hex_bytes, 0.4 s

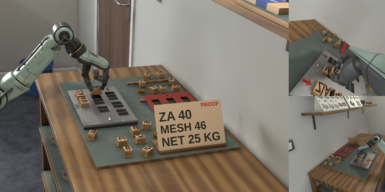R -149 741 1722, 2 100 1, 96 -3 29, 13, tips 20 34 148, 20 78 150, 8 54 75, -14 52 68. Base. Camera 819, 2 41 91, 100 -5 0

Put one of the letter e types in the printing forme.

7FF8008C8800800800FFF800800800800800800800800800800800800800800800
